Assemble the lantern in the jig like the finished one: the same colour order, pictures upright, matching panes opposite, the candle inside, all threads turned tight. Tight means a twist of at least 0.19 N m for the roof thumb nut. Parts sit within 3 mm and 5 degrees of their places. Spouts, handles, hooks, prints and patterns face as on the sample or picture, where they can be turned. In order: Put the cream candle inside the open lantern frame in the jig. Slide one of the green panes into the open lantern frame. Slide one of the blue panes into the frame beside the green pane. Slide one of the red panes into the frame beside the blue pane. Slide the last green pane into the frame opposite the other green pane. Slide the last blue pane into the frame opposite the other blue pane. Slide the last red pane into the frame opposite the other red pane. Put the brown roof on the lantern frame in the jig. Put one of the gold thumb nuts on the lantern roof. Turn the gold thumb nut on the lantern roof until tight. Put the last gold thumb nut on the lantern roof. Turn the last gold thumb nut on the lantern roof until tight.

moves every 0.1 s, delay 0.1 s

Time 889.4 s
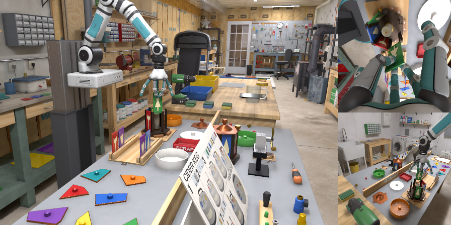C515 R486577629496600496523497403001t500492646i589471645m507507647r495507647l411471645e419445658

R499526500
R499536500
R498541500
R498540499
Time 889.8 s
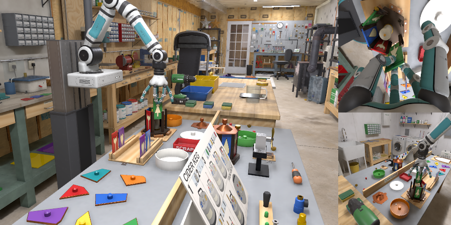C515 R486590629496600497523498403001t500492646i589471645m507507647r495507647l411471645e428451655

R498532499t501512493m490490492r510486489
R499523500
R499514500
R499508500t501509495m492493494r507490493
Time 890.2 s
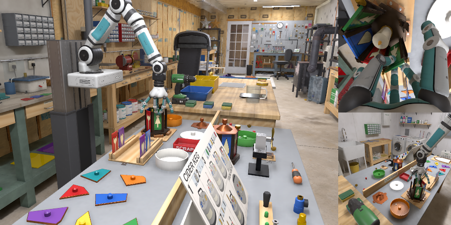C515 R486603629496600497523498403001t500492646i589471645m506507647r495507647l411471645e434456652

R499504500t500503498m497497498r503496498
Rt500499500m500501500r500501500
R498500500
Rt500499500m501501500r500501500
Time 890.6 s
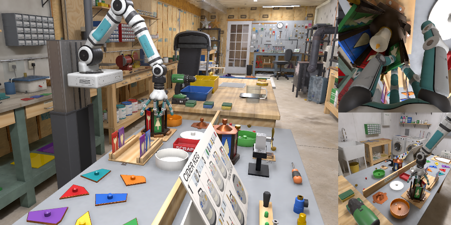C515 R486605629496600496523497403003t500491646i589471645m507508648r494508648l411471645e436457651

Rr500500499
Rt500497499m501502499r498502499
Rt500493499i508498496m503505499r496505499l492498496
Rt500493500i515495492m502504499l485495491
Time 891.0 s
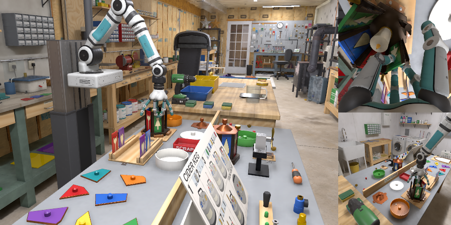C515 R486605629496600496523497403008t500489646i589471645m508510647r493509647l411471645e436458651

Rt500496501i519494488r498504500l484495490
R499498499i515495489l485495490
R499493499i509497492l490497493
R499486499500499500500i506498494l493498494
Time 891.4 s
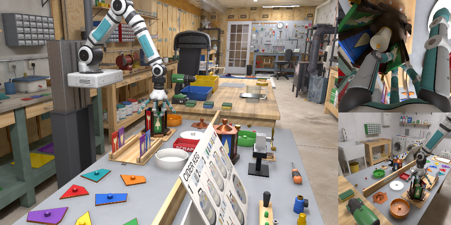C515 R486605629496600497523497403017t500484647i607465634m510513647r490514647l393465634e436457651

R499476496501494500500i504499497
R498470491501489500500i502499498l498499498
R496476479501486500500i504499496l496499496
R494487467501483500500i503499497l496499496
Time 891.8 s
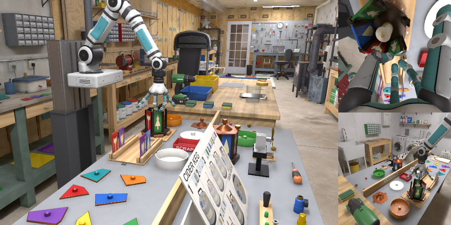C515 R485594624497600497537498407017t500484647i610464632m510513647r490514647l390464632e429452652

R494495459501482500500l497499497
R493498455501482500500l498499498
R492499454501482500500
R493499454501482499500l497499497
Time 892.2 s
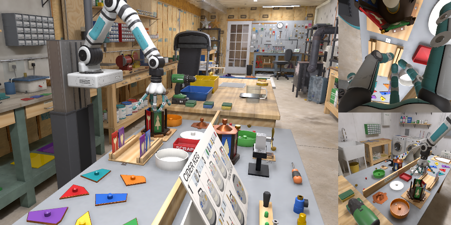C515 R483593608497600498558500419017t500484647i612463630m510513647r490514647l389464631e428453646

R493499455500482499500
R492499455500483500500
R493499455500483500500
R493499455500482500500
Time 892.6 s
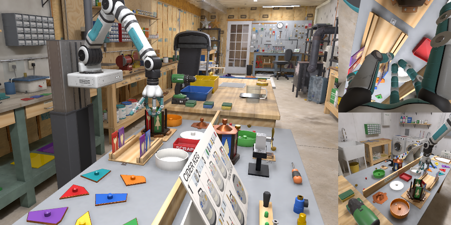C515 R481593588498600499578501437017t500484647i612463629m510513647r490514647l389464631e427457636

R493499455500482499500
R493499456500482499500
R493498461500484500500
R494499469500488500500
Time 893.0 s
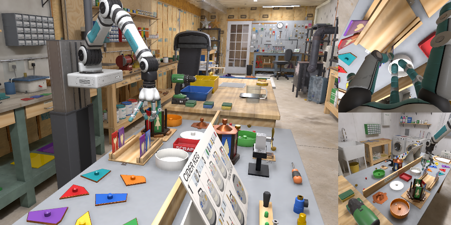C515 R478593568499600500592501460017t500484647i612463629m510513647r490514647l389464631e426463626

R496499480500492499500
R498499490500496499500
hold
R500499500
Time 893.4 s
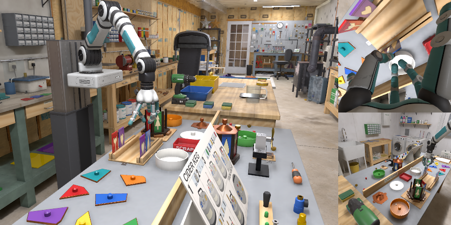C515 R477593560500600501595500470017t500484647i612463629m510513647r490514647l389464631e425467621

hold
R499499501
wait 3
R500498502
hold
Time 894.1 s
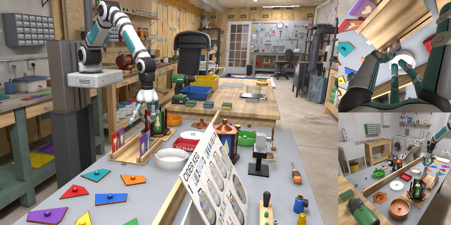C515 R477593560500600501595500470017t500484647i612463629m510513647r490514647l389464631e425467621

hold
hold
R499499501500499500500
hold
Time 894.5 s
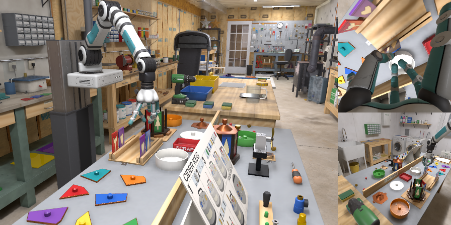C515 R477592560500600501595500470017t500484647i612463629m510513647r490514647l389464631e425467621

hold
R499506500
R499514500
R499524501
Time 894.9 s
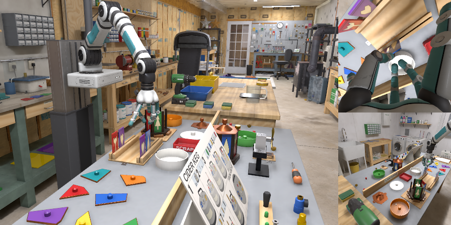C515 R477594560500600501596500471017t500484647i612463629m510513647r490514647l389464631e426467621

R499530501499500500500
R499528501
R499521500t500502500m498499500r501498500l498499498
R499513500t500505500m496496500r503495500
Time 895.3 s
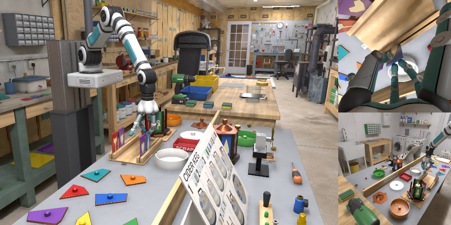C515 R477607560500600500596500471017t500484647i612463629m510513647r490514647l389464631e429475617

R499507501t500505500
R500504501t500505500m497495500r504495500
R500503501t500505499m496495499r504495499
Rt500505500m496495500r505494501
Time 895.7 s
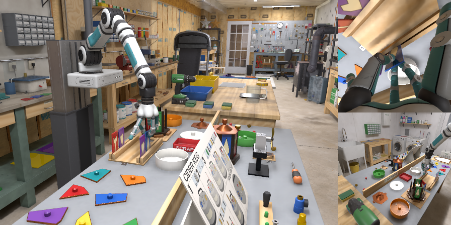C515 R477610560500600500596500471007t500489647i612463629m507509647r493509648l388463630e430476616

R499500501t500502500m495494501r505494501
Rt500503498m497497497r503496497
Rt500508494i496501504m494493493r506493492l502501502
Rt500513491i494502505m491490489r509490488l506502505
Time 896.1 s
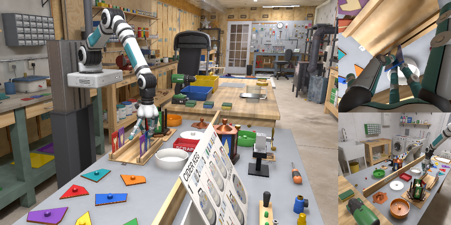C515 R477610560500600500596500471003t500490647i612463629m507507649r494507650l388463630e430476616

R499496500l508503507
R499491500t500512493i494502505m491489492r509489491l508503507
R499482501i494502505l505502504
R499472501i494502505l503501502
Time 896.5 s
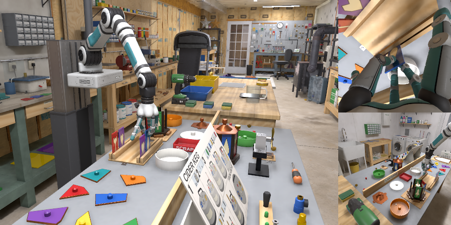C515 R477608560500600500596500471002t500492646i606465635m506507647r494507647l397467638e430476616

R499459501i494502504r509489492
R500450501i495502503
R500446501i496501503l503501502
R500447502i495502503m491489491l504501502
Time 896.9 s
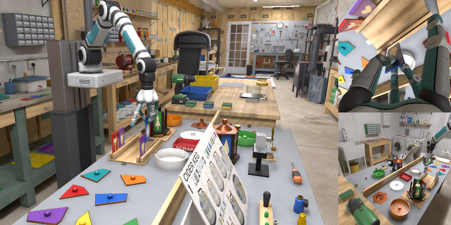C515 R477590560500600500596500471002t500493646i599468640m506507647r494507647l400468640e425467621

R502449511
R505454522i499500500
R507464534i499500501l504501502
R510476544i498501501l505501502
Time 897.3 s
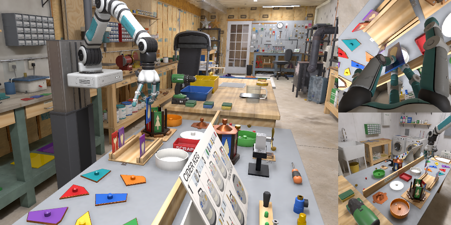C515 R479568569500600499596500471002t500493646i596469642m506507647r494507647l404469642e419454634

R511487550
R512495551i501500499l504501502
R512499552i499500500l503501501
R512500552
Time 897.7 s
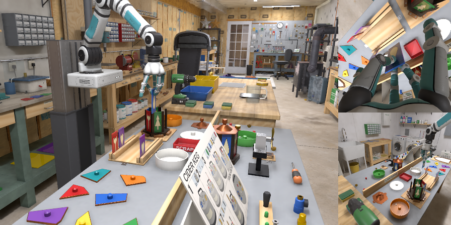C515 R484565588500600499596500471002t500493646i594470643m506507647r494507647l409470644e417449643

R511500552
R511500551i497501501r508490492
R512499551
R512499551
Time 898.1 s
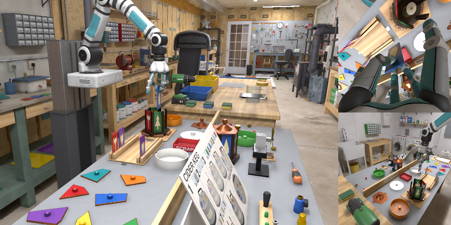C515 R489565611500600499596500471002t500493646i591470644m506507647r494507647l411471645e416445652

R511500550
R510500547
R508502538
R506504526
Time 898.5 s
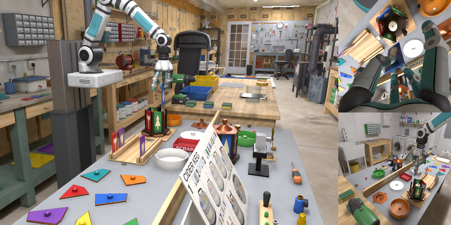C515 R494565633500600499596500471002t500493646i590471645m506507647r494507647l411471645e416444660

R502506513
R500506504
R498503500
hold
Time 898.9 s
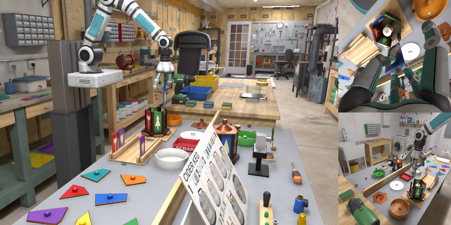C515 R496568638500600499596500471002t500493646i590471645m506507647r494507647l411471645e418444662

Rt500512493i499500500m490489491r508490493
R499499499
hold
hold
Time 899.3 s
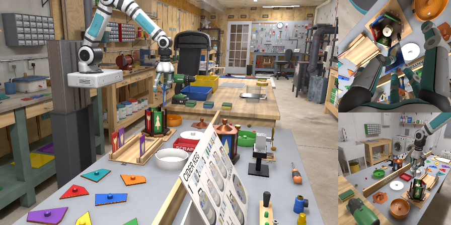C515 R496568638500600500596500471002t500493646i589471645m506508647r494508648l411471645e418444662

R499499499
R499500498
hold
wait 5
R498503500500500499500
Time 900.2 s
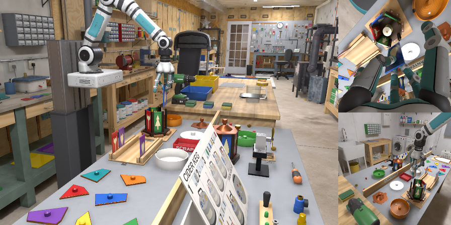C515 R496568638500600500596500471002t500493646i589471645m506508647r494508648l411471645e418444662

R497508500501499498500
R497511500t499512493m490488491r509491494
R498510499500500498500
R498510500
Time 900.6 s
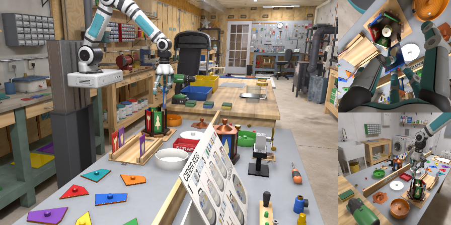C515 R495572638502600501596499472002t500493646i589471645m506508647r494508648l411471645e419445661

R498509500
R499507500
R498507500
R498507500
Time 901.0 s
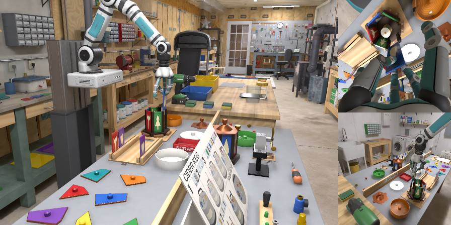C515 R496575638503600500596497471002t500494645i589471645m506508648r494508648l411471645e420445661

Rt499510493r507491493
hold
hold
R497500500
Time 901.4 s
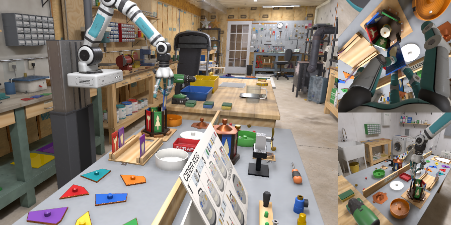C515 R496575638503600500596497471002t500494645i589471645m505509647r494509648l411471645e421446661

R497495500
R498488499t499510494r509489492
R499483499t499510494m490487490r510487491
R498486500
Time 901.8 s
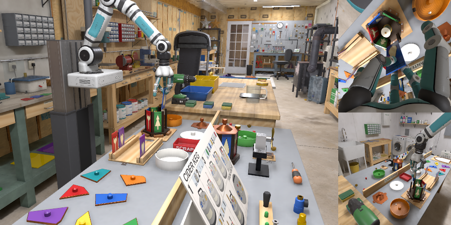C515 R496572638503600500596497471002t500494645i589471645m505508648r494509648l411471645e419445661

R498491500
hold
R499498499
Rt499510494m490486489
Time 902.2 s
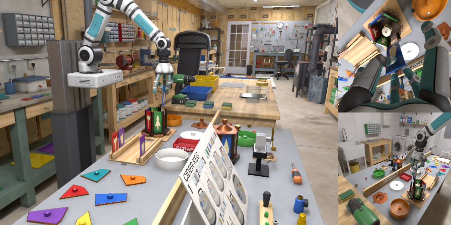C515 R495569638503600500596497471002t500494645i589471645m505508647r494508648l411471645e417444662

hold
hold
Rt499510494m491487490r511488490
hold
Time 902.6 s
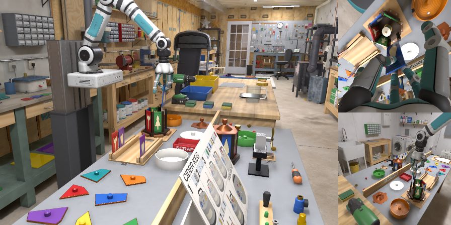C515 R495569638503600500596497471002t500493645i589471645m506508647r494508648l411471645e417444662

hold
R498503500499500497500
R498508500498500494500
R498510500498500494500
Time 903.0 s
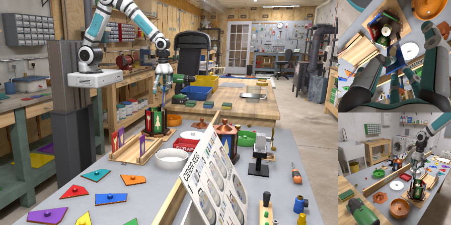C515 R495571638506600499596494471002t500493645i589471645m506508647r494508648l411471645e417444662

R498510500498500495500
R498509500
R499508499
R499507499t499510495m492486491r512488490
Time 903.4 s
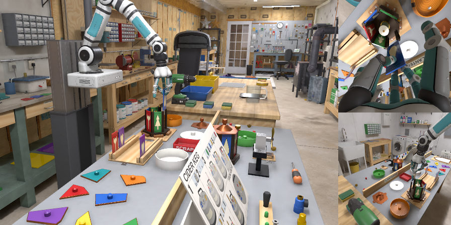C515 R495575638511599497595488472002t500493645i589471645m506508647r494508648l411471645e416443662

R499505499
R498502500
R498500500
hold
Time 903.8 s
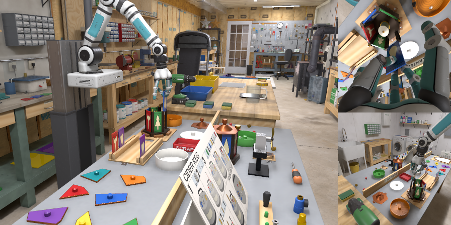C515 R495577638511599497595488472002t500493646i589471645m506508648r495508648l411471645e418444662

hold
R499506499
R499514499
R499526499
R498535500
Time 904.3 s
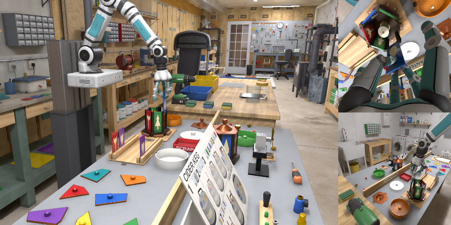C515 R495581638511599497595489472002t500493646i589471645m506508648r495508648l411471645e420445661

R498540500
R499540500
R499533500
R498523500t500509494m492485490r513488490
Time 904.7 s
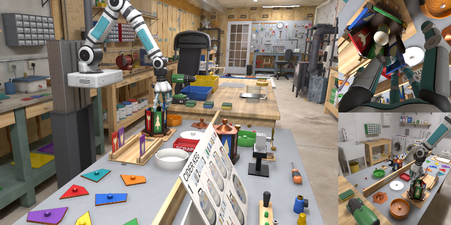C515 R495600638511599497595489472002t500493646i589471645m506508648r495508648l411471645e434454657

R498514499
R499508499t500507496m494489493r510491493
R499504500t500503499m498496498r503497498
Rt500500501m500501500r499500500
